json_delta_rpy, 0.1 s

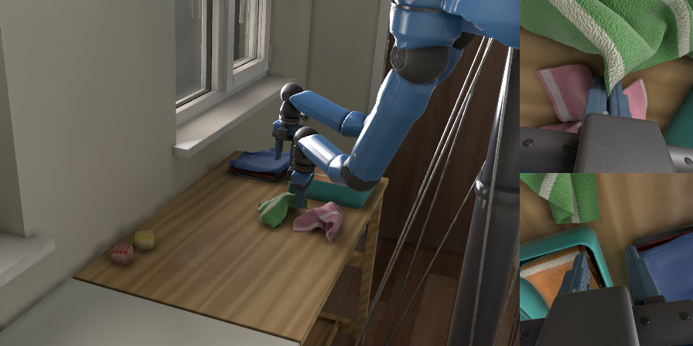R 577 -318 127, 5 -1 -100, 100 -5 5, 44. L 451 -150 60, 8 -13 -99, 9 -99 14, 7. Base. Camera -154 1469 875, 39 -84 -39, -90 -43 4

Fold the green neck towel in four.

{"right": {"position": {"x": 0.1, "y": 5.7, "z": -3.2}, "rotation": {"roll": 0.0, "pitch": 0.5, "yaw": 0.4}}, "left": {"position": {"x": 0.4, "y": 3.1, "z": 7.6}, "rotation": {"roll": -0.3, "pitch": -0.1, "yaw": 0.7}, "grip": 0.04}}
